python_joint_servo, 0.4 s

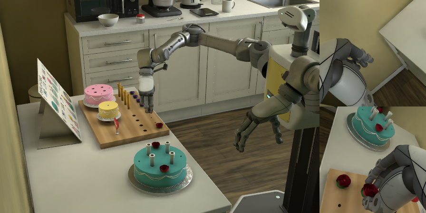R joints 73 70 -67 107 109 -55 -27, 629 -216 114, 0 0 -100, 28 96 0, 22, tips 15 31 133, 26 68 135, 7 70 135, -11 46 60. L joints 84 119 -65 103 -71 69 -172, 463 499 344, 0 0 -100, -100 0 0, 104, tips 9 10 133, 25 -112 135, 6 -113 135, -11 -113 131. Torso joints 583. Base. Camera 956 1390 947, -20 -87 -45, -97 23 -1
right.servo_j([1.278, 1.228, -1.163, 1.876, 1.906, -0.953, -0.463])
right.gripper.move(0.022)
right.move_thumb(0.015, 0.031, 0.133)
right.move_index(0.026, 0.068, 0.135)
right.move_middle(0.007, 0.070, 0.135)
right.move_ring(-0.011, 0.046, 0.060)
left.servo_j([1.461, 2.078, -1.142, 1.798, -1.246, 1.205, -3.007])
left.gripper.move(0.104)
left.move_thumb(0.009, 0.010, 0.133)
left.move_index(0.025, -0.112, 0.135)
left.move_middle(0.006, -0.113, 0.135)
left.move_ring(-0.011, -0.113, 0.131)
torso.move(0.583)
base.move(0.000, 0.000, 0.000)

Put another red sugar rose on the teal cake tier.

right.servo_j([1.399, 1.028, -1.211, 1.789, 1.820, -0.950, -0.297])
right.gripper.move(0.007)
right.move_thumb(0.015, 0.042, 0.131)
right.move_index(0.025, 0.062, 0.134)
right.move_middle(0.007, 0.065, 0.133)
right.move_ring(-0.011, 0.047, 0.060)
left.servo_j([1.462, 2.079, -1.141, 1.798, -1.245, 1.206, -3.008])
